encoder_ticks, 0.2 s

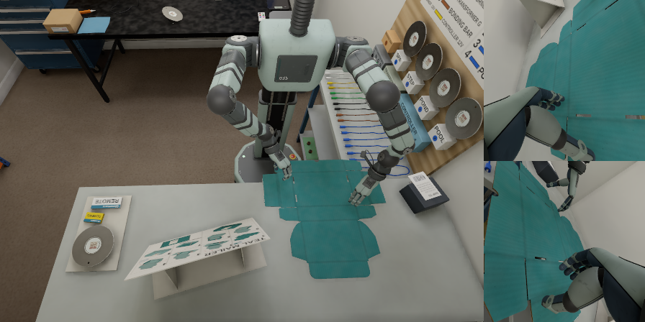R joints 104 12 27 125 -11 54 -67, 404 -24 910, 23 4 -97, 71 67 20, 47, tips 13 8 105, 18 67 106, 4 68 105, -10 68 102. L joints 107 -2 -38 95 -55 12 -47, 497 288 904, -3 15 -99, -72 68 13, 81, tips 13 11 103, 18 -89 104, 4 -90 105, -11 -90 102. Torso joints 832. Base. Camera 909 -198 1874, -50 0 -86, 0 100 0
3228,2189,2353,3473,1919,2666,1285,47,13,8,105,18,67,106,4,68,105,-10,68,102,3261,2028,1620,3134,1421,2188,1509,81,13,11,103,18,-89,104,4,-90,105,-11,-90,102,832,0,0,2048

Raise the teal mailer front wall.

3122,2223,2302,3484,1561,2647,887,44,13,11,105,18,66,106,4,67,105,-10,68,102,3239,2037,1626,3079,1362,2138,1447,81,13,10,103,18,-89,105,4,-89,105,-11,-90,102,832,0,0,2048
